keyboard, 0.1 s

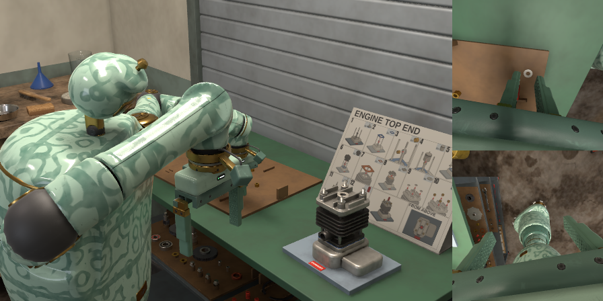R -37 488 841, 0 100 0, -65 0 -76, 110. L 14 769 1552, 1 100 -2, -82 0 -57, 24. Base. Camera 833, -1 38 93, 100 3 0

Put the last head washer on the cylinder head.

L> a2 f6 w1
